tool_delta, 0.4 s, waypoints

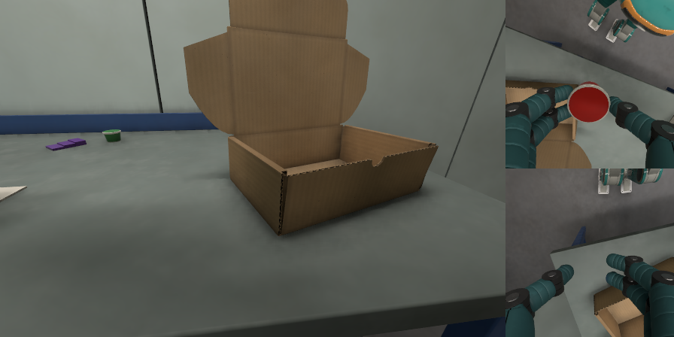R 250 -29 101, 0 100 1, -100 0 6, 36, tips 0 -27 146, 12 26 146, -12 26 147. L 26 -89 112, 0 100 -2, -90 -1 -43, 34, tips 0 26 145, 12 -26 146, -12 -24 146. Base. Head 4 22. Camera 154, 0 38 93, 100 0 0

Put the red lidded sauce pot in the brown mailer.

R500500500500500500499t500500500i500500500m500500500 L435378568501500501486t500488497i500510497m500507498 B500500500 E500499
